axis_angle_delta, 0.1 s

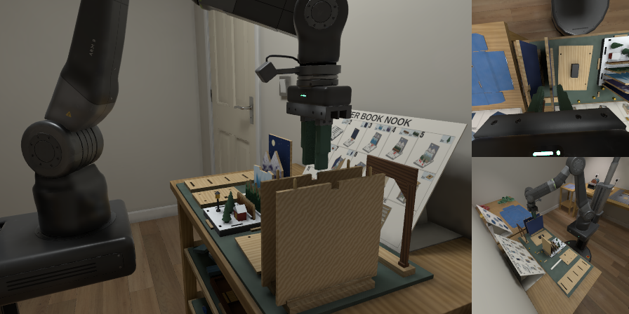R 461 -331 236, 0 0 -100, 1 100 0, 26. Base. Camera 143 -770 377, 36 90 -24, 92 -38 -3

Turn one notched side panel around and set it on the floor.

position: 0.0 0.1 -1.0
base: 0.0 0.0 0.0
